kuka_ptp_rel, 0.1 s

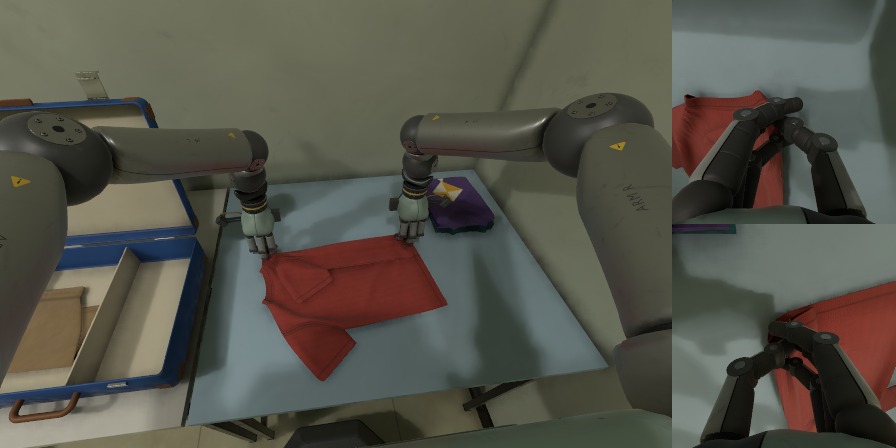R joints 96 25 -127 67 -66 23 -47, 604 -263 802, -14 -1 -99, -99 0 14, 0, tips 0 4 140, 23 -7 141, 0 12 149, -23 -7 141. L joints 97 8 -129 65 -62 28 -32, 603 122 801, -14 1 -99, 99 -1 -14, 0, tips 0 -5 142, 23 10 140, 0 -14 151, -23 11 141. Torso joints 701. Base. Head -7 49. Camera 135 -10 1424, 65 -8 -76, -12 -99 0

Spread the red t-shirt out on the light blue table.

R: PTP_REL {A1 -0.25, A2 -0.22, A3 -0.17, A4 -0.64, A5 0.17, A6 0.19, A7 -0.29}
L: PTP_REL {A1 -0.37, A2 -0.46, A3 -0.29, A4 -1.08, A5 0.11, A6 0.37, A7 -0.40}
